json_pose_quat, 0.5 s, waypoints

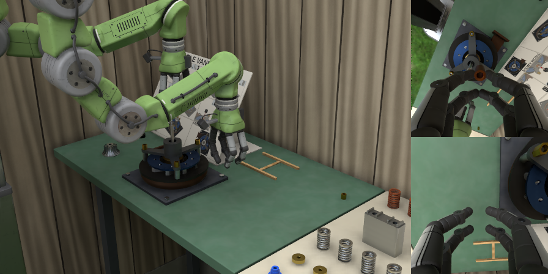R 490 -226 106, 1 0 -100, 4 100 0, 21, tips 18 -19 146, 18 18 147, -18 18 146, -18 -19 146. L 457 -47 232, 0 1 -100, 86 51 0, 14, tips 19 16 146, 18 -15 146, -18 -7 142, -18 5 142. Base. Camera -410 -1287 773, 56 72 -40, 78 -62 -3
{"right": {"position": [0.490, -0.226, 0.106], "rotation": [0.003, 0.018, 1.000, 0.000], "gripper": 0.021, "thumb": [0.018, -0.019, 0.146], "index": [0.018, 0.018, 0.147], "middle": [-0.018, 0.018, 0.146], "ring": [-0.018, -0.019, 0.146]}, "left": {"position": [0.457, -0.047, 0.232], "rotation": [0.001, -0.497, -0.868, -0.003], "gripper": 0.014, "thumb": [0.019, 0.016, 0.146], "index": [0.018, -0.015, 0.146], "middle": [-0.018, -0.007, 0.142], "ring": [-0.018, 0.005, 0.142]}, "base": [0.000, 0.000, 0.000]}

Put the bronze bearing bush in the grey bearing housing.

{"right": {"position": [0.490, -0.226, 0.105]}, "left": {"position": [0.456, -0.064, 0.232], "rotation": [0.001, -0.497, -0.868, 0.001], "gripper": 0.000, "thumb": [0.019, 0.004, 0.141], "index": [0.018, 0.001, 0.139], "middle": [-0.018, -0.002, 0.140], "ring": [-0.018, 0.000, 0.139]}}
